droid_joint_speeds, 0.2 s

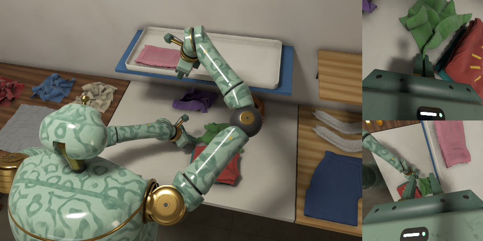R joints 125 37 -86 82 -104 103 -70, 561 -159 451, 31 33 -89, 95 -10 29, 34. L joints 69 -14 -87 40 71 -36 12, 589 -195 23, 40 -57 -71, -82 -57 0, 3. Torso joints 317. Base. Camera -329 -408 1217, 64 19 -74, 24 -97 -4

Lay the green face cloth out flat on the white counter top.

[0.00, 0.01, 0.00, 0.01, 0.00, 0.00, 0.00, 0.69, 0.17, 0.34, -0.09, 0.48, 0.17, -0.27, 0.16, 0.95, 0.001, 0.000, 0.000, 0.00]
